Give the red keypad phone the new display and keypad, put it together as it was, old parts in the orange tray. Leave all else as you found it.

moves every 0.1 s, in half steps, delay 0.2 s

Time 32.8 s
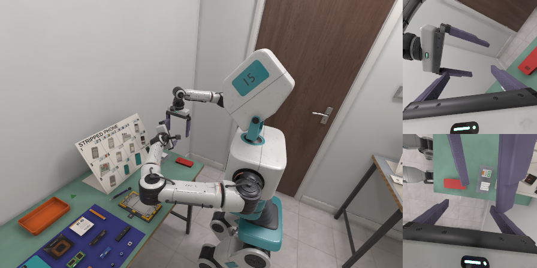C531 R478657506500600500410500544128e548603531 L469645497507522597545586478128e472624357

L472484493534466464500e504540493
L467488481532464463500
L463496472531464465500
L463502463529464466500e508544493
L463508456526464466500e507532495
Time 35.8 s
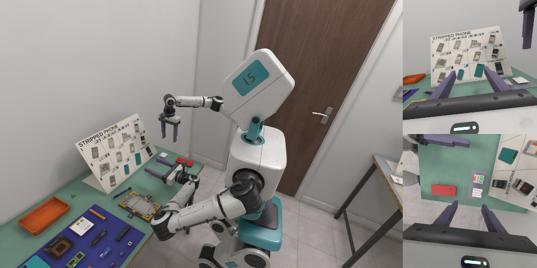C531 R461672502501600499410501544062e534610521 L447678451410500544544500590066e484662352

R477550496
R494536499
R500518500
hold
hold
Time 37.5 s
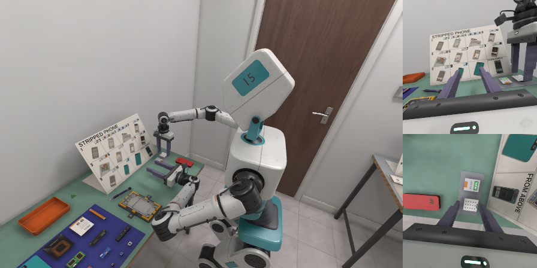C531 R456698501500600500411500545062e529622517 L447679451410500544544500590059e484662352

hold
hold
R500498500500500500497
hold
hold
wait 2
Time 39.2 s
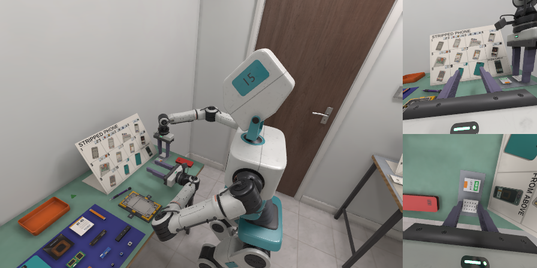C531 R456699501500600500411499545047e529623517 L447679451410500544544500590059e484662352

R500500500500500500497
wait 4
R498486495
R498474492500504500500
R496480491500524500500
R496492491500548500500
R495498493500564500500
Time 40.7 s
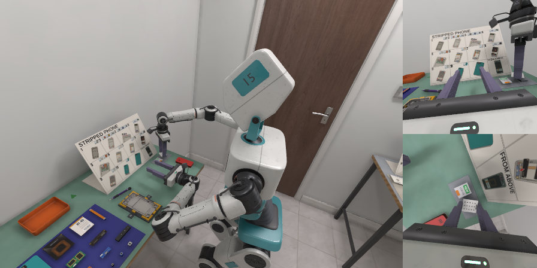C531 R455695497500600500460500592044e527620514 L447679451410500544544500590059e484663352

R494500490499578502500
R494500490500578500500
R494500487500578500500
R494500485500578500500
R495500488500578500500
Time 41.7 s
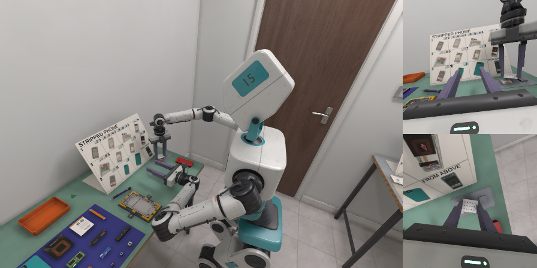C531 R452695491500600500590500545044e524619509 L447679451410500544544500590059e484663352

R496502491500578500500
R496502491500574500500
R498502492500564500500
R498502492500552500500
R496510491500528500500
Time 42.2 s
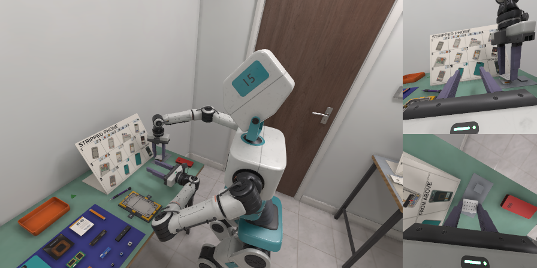C531 R451695488500600500596500473044e523619507 L447679451410500544544500590059e484663352

R495520493500508500507
R498516496
hold
hold
hold
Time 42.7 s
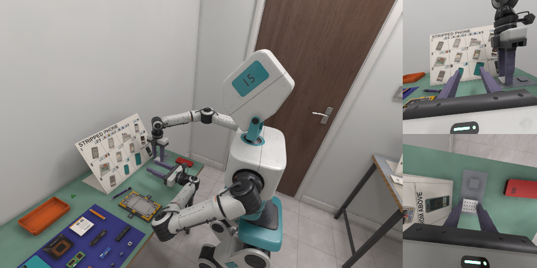C531 R450698487500600500590500456051e522621505 L447679451410500544544500590059e484663352

hold
R502484501
R509470500500500500516
R534472501 L500500500
R563482499500498500536
R585492500500496500500e554474572
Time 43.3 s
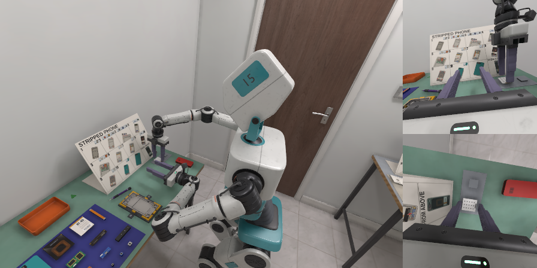C531 R452694487500600500590500456051e524617510 L447679451410500544544500590059e484663352

R597496500500496500540e559478570
R601500500498496499523e564486566
R601502500499496497521e561488555
R591502498499496497500
R576502499499496497503
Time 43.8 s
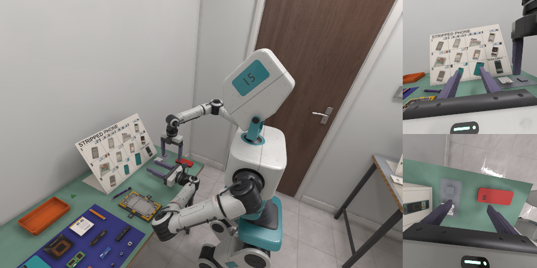C531 R476692487499600500591501459119e541612528 L447679451410500544544500590059e484663352

R553504500
R532508500
hold
R504504500
hold
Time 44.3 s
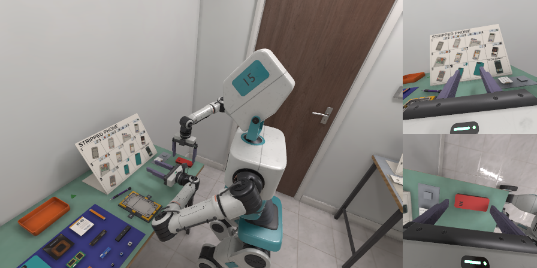C531 R492693486499600500592501461128e549612534 L447679451410500544544500590059e484662352

R500500500
hold
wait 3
R502512501
R502524501500498500500
R502526501
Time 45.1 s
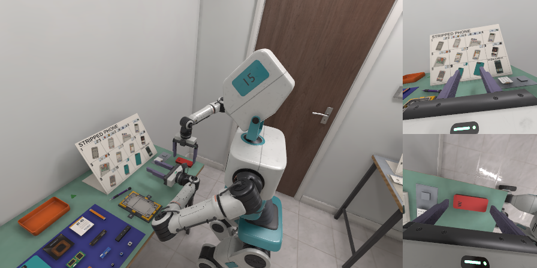C531 R492694486500600500592500461128e549612534 L447679451410500544544500590059e484663352

R500522500
R500514500
hold
hold
R500500500500500500460
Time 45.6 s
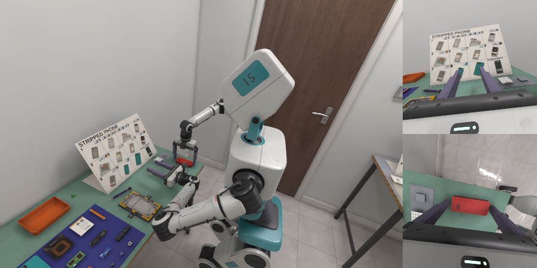C531 R492699487500600500593500462128e548615534 L447679451410500544544500590059e484663352

R500500500500500500460
R500500500500500500460
hold
hold
R500500500500500500460
R500500500500500500490
R500500500500500500490
R500500500500500500490
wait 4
R500482500
R500466500500498500500
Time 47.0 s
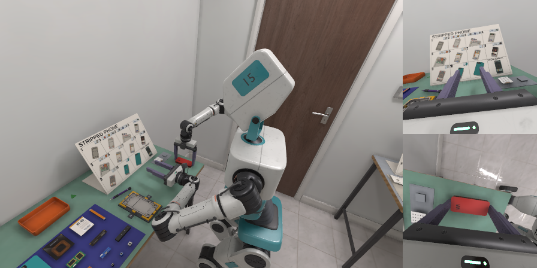C531 R492699487500600500592500462113e548615534 L447679451410500544544500590059e484663352

R494460503500486500500
R488464505500468500500
R485472506500446500500
R486480504500428500500
R486486504500422500500e494490494
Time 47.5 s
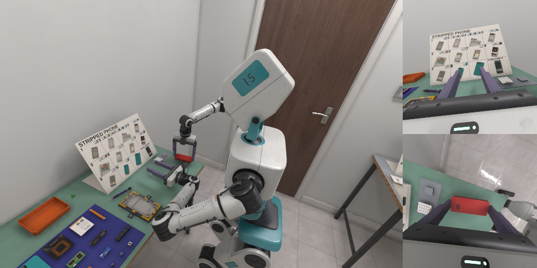C531 R490690487500600500599500486113e549612534 L447679451410500544544500590059e484663352

R485486506500422500500
R485484506500420500500
R484484507500420500500
R483484506502420501500
R483484506502420501500
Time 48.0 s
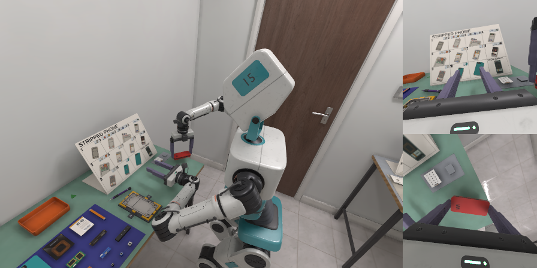C531 R486686489500600500581500559113e547611532 L447679451410500544544500590059e484663352

R483484506500420500500
R483484506500420500500
R483484506500420500500
R484484507500420500500
R484484507500420500500e494494494
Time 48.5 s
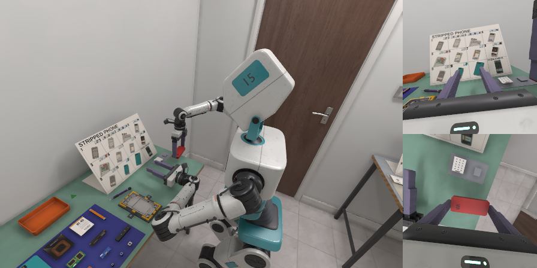C531 R481681491500600500516500599113e545611531 L447679451410500544544500590059e484663352

R482484508500420500500e494494494
R483486506500420500500e491496492
R483488506500420500500
R483488506502420501500
R480490507502424501500
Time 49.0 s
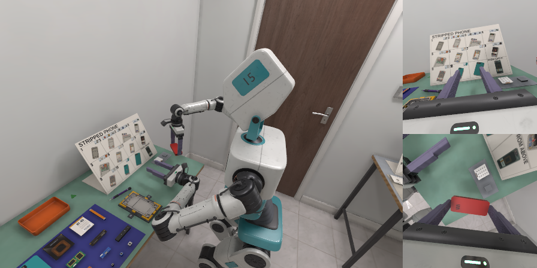C531 R476677493500600500443500582113e542610529 L447679451410500544544500590059e484662352

R464488514500450500500
R449488522500480500500
R450494520
R463498513 L501500503
R482500508 L511500513
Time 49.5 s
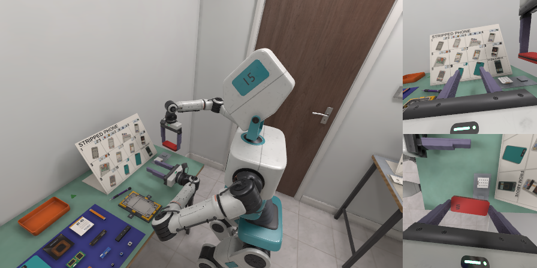C531 R466675497501600500416501554113e536610523 L447679451410500544544500590059e484662352

L522500526500502500500
R500500500 L538500542500504500500
L549500555500506500500e509512558
L558498567500506500500e513512570
L565498576500506500500e524516576
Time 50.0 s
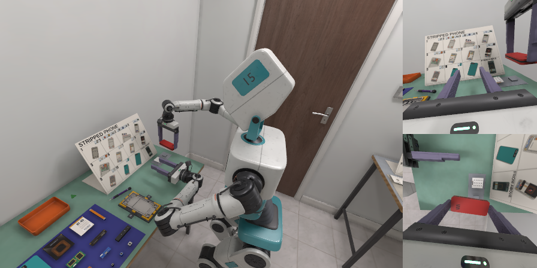C531 R464675498500600501416500554113e535611522 L455679460411500546546500589059e485665361

R500498500500498500500 L570500579500506500500e530516577
R500500500 L568500580500508500500
L558500584499508497500
L541500585499508497500
L497500574
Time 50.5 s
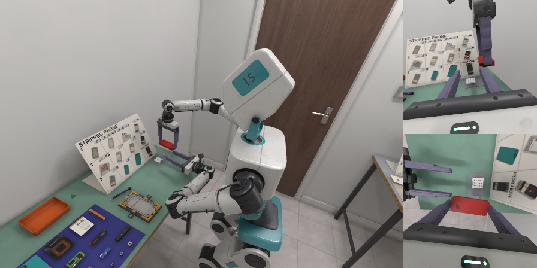C531 R464675498500600501415500553113e535611522 L473679482414500552552500586059e494669382

L455500559500502500500
L443500544
L450500531
L459500523
L470500517
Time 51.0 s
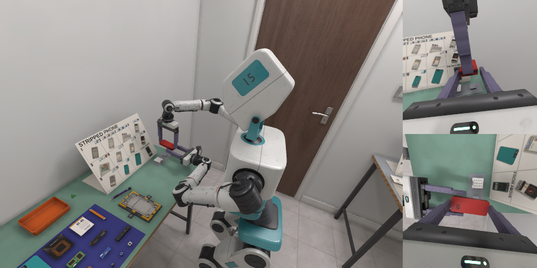C531 R464675498500600501415500553113e535611522 L465679498415500553553500585059e497666392

L483500509
hold
hold
hold
L500500500500500500460
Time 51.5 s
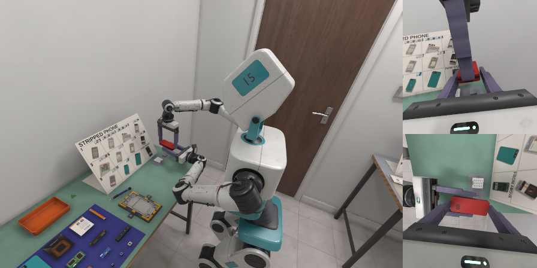C531 R464675498500600500415500553113e535611522 L461679500415501553553500585059e497665393

L500500500500500500460
L500500500500500500460
hold
hold
L500500500500500500490
L500500500500500500490
L500500500500500500490
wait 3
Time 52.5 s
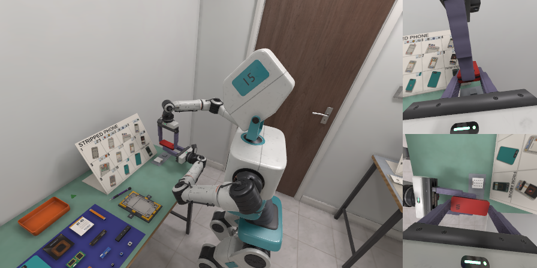C531 R464675498500600501415500553113e535611522 L461679500416500553553500584047e497665393

hold
R500496500 L500502500
R500494500
R500492500 L500506500
R500490500 L500508500
R500488500 L501510498
R499486497 L501512498
R501490498498500499500 L500506500
R500496500 L499504502
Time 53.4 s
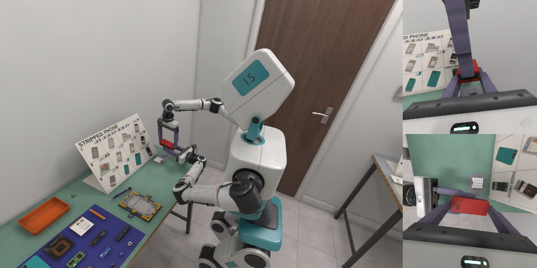C531 R464673498500600500415500553113e535610522 L461680500415501553553500585047e497665393

R501498503 L500502500
hold
hold
R500500500
R501498498
R500490491
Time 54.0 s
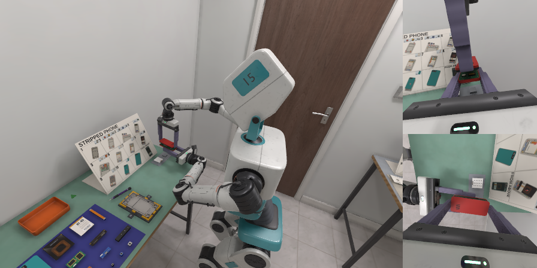C531 R464672498500600500415500553113e535610522 L461680500416501553553500584047e497665393

R502484480
R503488458
R504496436
R506498421
R506500409
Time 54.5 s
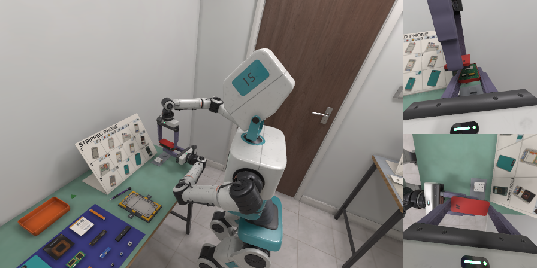C531 R464670489500600500415500553113e533608519 L461680500415501553553500585047e497665393

R506502404e475490463
R509506404
R509516406
R507530410
R504542415
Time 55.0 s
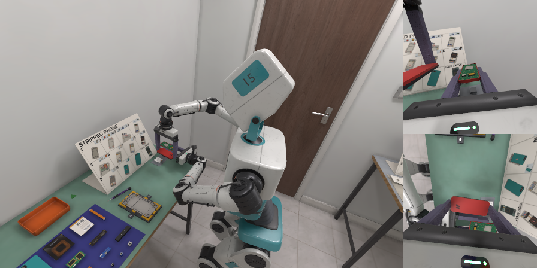C531 R466671463500600500415500553113e526607509 L461680500415501553553500585047e497665393

R505550418
R506554421
R505554422
R507554423
R506554428
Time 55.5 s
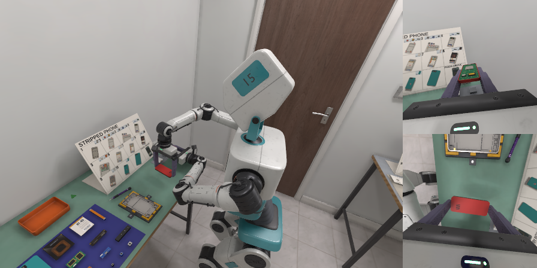C531 R468685440500600500415500553113e518613495 L461680500415501553553500585047e497665393

R504552445
R502548464
R501540482
R500528496500500500515
R500516500
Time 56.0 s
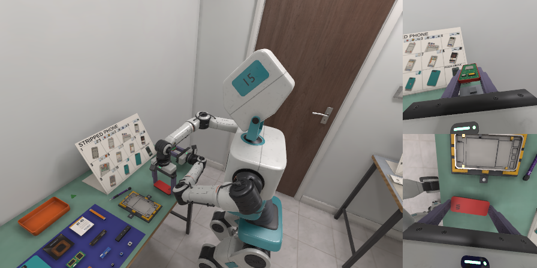C531 R469699427500600500415500553113e515621485 L461680500415501553553500585047e497665393

hold
hold
hold
hold
hold
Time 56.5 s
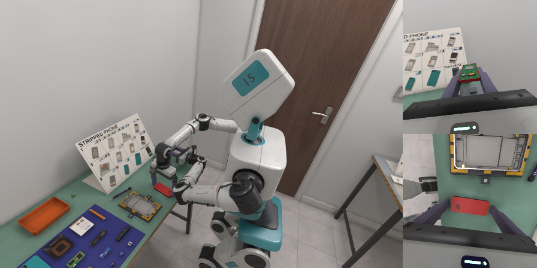C531 R469701427500600500415500553128e514622485 L461680500415501553553500585047e497665393

hold
R500482500
R499466506500500500488
R496458528
R495456553500500500469
R492454576
R489458588498500499472
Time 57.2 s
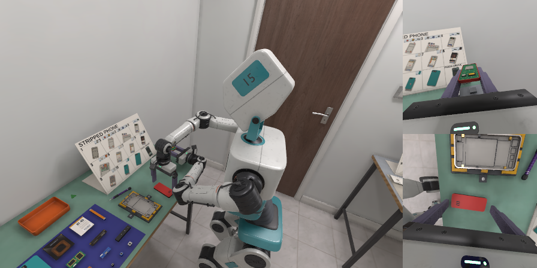C531 R468693431500600500415500553118e516617490 L461680500416501553553500584047e497665393

R488458594
R490458595500500500482
R490458595
R490460595501500498481
R490462595
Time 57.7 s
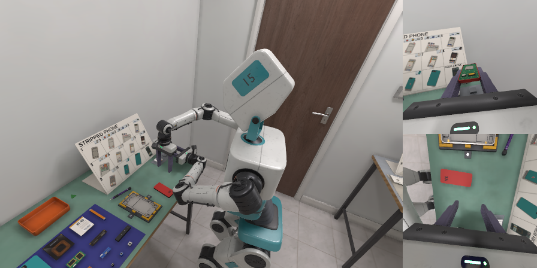C531 R465681456499600499416500554061e524612507 L461680500416501554554500584047e497665393

R488464594500500500497
R488474599
R489486600
R490494591
R491498577
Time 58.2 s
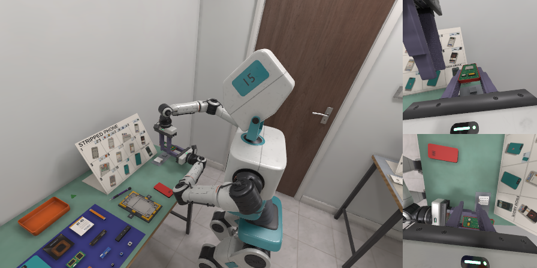C531 R462672483500600499415501553039e531609517 L461680500416501553553500584047e497665393

R494500556503500499500
R494500538
R498500520
hold
hold
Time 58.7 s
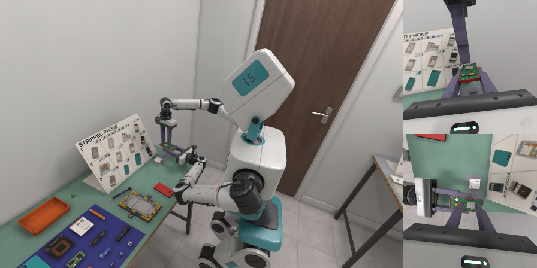C531 R460672500500600499415500553039e533610520 L461680500415501553553500585047e497665393

R498500499
hold
hold
hold
hold
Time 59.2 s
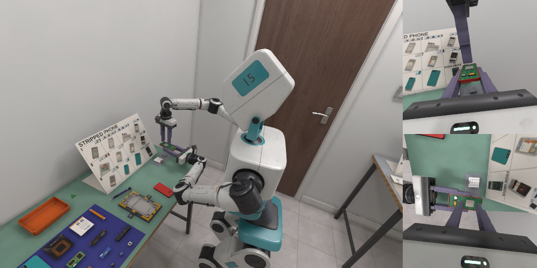C531 R460672500500600500415500553039e533610520 L461680500415501553553500585047e497665393

R500514500e502496501
R498526499e500502500
R498528499e499512502 Le496494502
R500524500
hold
R500504500
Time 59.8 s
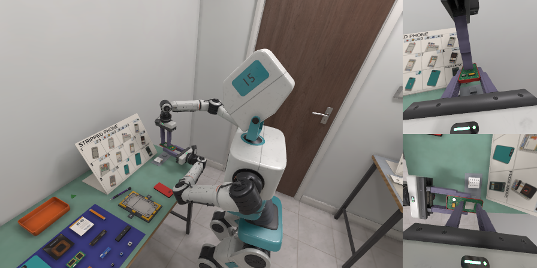C531 R460677500500600500415500553039e533611520 L461680500416500554554500584047e497665393

R500502500500502500496
hold
R500502500500500500500
hold
hold
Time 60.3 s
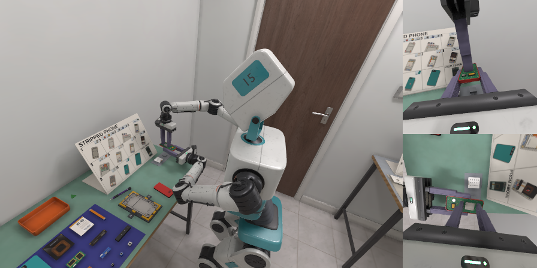C531 R460678500500600500416500554039e533612520 L461681500416501554554500584047e497665393

R500500500500500500496
hold
R500502500500500500496
hold
R500502500500500500496
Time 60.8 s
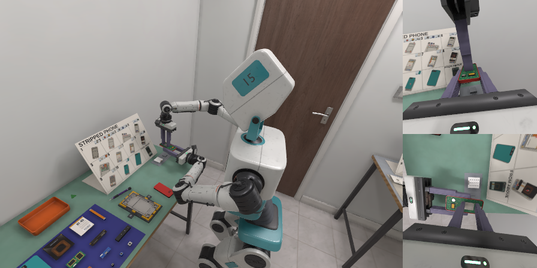C531 R460678500500600500416500554028e533611520 L461680500415501553553500585047e497665393

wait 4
R499486497
R496474491
R484476468
R472490443
R462500425
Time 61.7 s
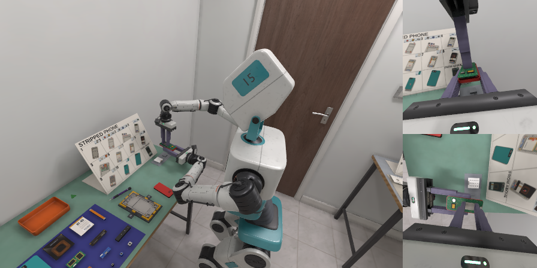C531 R459674498500600500416500554027e531610517 L461680500415500553553500585047e497665393

R459506415
R462510409
R469514409
R491520410
R515528412
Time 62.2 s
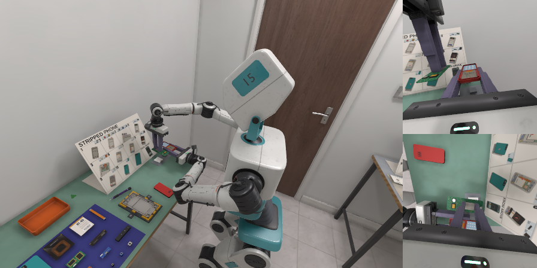C531 R449675476501600500416500554027e519611498 L461680500415500553553500585047e497665393

R542534425
R561538438
R572540446
R576540451
R577540454
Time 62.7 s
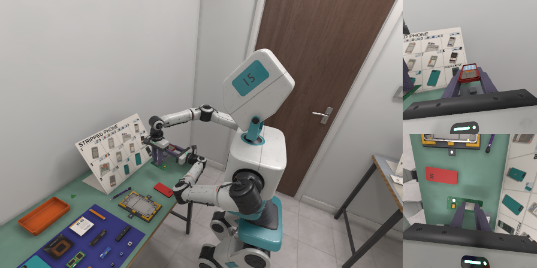C531 R459684455499600501416499554027e520614500 L461680500416501553553500584047e497665393

R573540456
R556544465
R536546477
R519540488
R506530497498500499510e498508496
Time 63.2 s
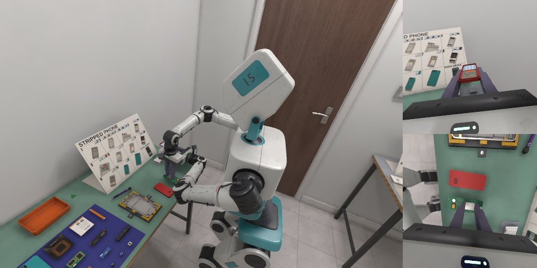C531 R477696443499600501416499554027e521619503 L461680500415501553553500585047e497665393

R500516500498500499507
hold
R499502502
hold
hold
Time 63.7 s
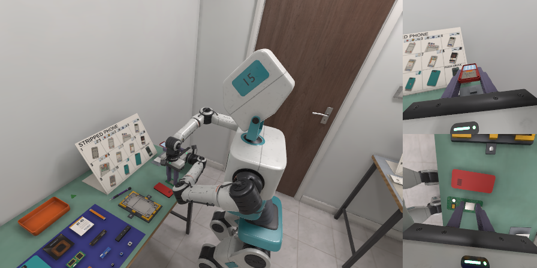C531 R478701442500600500416500554037e521620503 L461680500415501553553500585047e497665393

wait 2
R500486500
R499468502500500500513
R483454509
R465450521500500500537
R445452536
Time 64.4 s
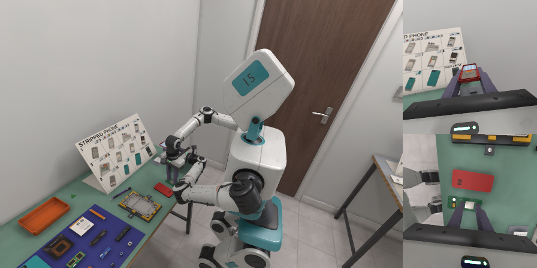C531 R478697443500600500416500554034e521617503 L461680500416501553553500584047e497665393

R431454544500500500532
R427456548
R428458551502500501534
R436458560
R449460570502500501511
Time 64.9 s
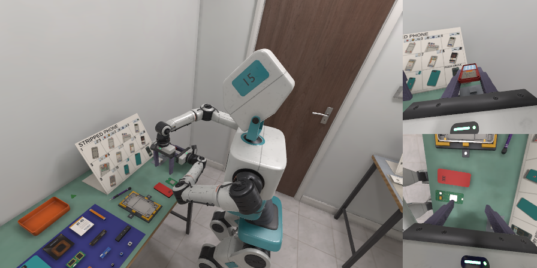C531 R461684454501600499416501554106e520613499 L461680500415501553553500585047e497665393

R474468582
R499476591
R520484594
R537490590
R541492585500500500500
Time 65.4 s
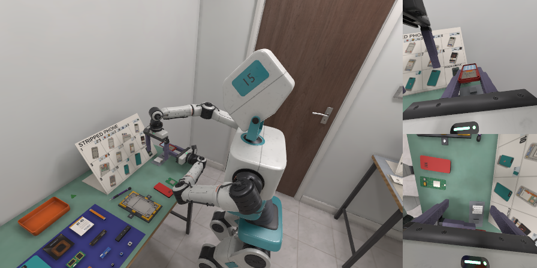C531 R453675476500600500416500554128e524610507 L461680500416501554554500584047e497665393

R539494577
R531506559
R519518539
R510524519
R503524506
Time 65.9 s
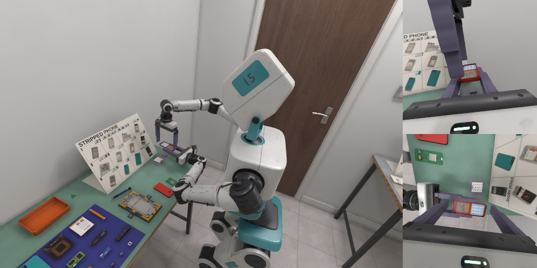C531 R463674496499600500416500554128e534611522 L461680500416501554554500584047e497665393

R500514500
hold
R500500500
R500500500
R500500500500500500495
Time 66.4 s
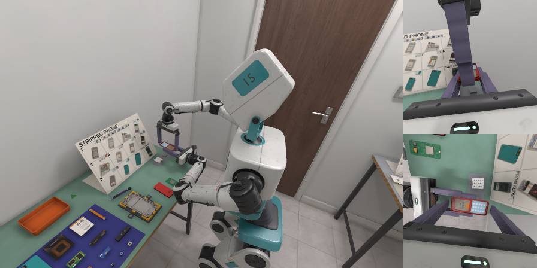C531 R464678498500600500416500554128e535612522 L461680500415501553553500585047e497665393

hold
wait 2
R500500500500500500495
hold
R500500500500500500495
hold
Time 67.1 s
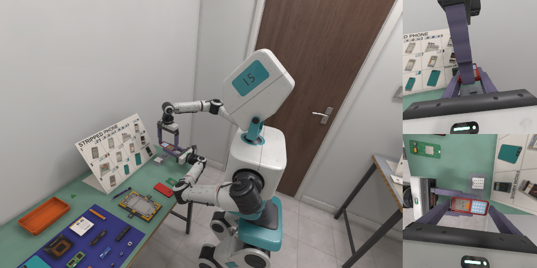C531 R464678498500600500416500554120e535612522 L461680500415501553553500585047e497665393

R500500500500500500495
hold
hold
hold
R500500500500500500495 L500500500500500500510
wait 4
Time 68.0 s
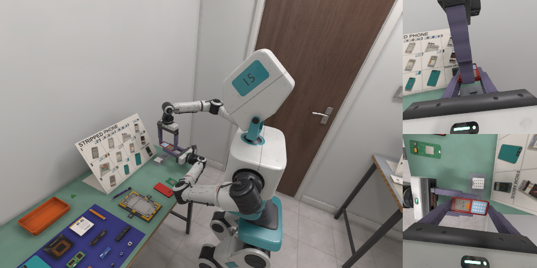C531 R464678498500600500416500554113e535612522 L461680500415501553553500585047e497665393

hold
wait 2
R500514500 L507506495495500493500
R500530500 L518514489490500485500
R500544500 L524520486487500479500
R500554500 L526524483484500475500
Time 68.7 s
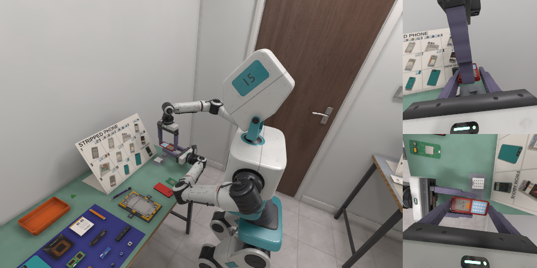C531 R464680498500600500416500554113e535614522 L462681499416505553554500584057e496665392

R500556500 L529524482484500472500
R500552500 L529524482484500472500
R500538500 L524526486485500478500
R500526500 L518528489486500480500
R500520500 L510530494489500482500
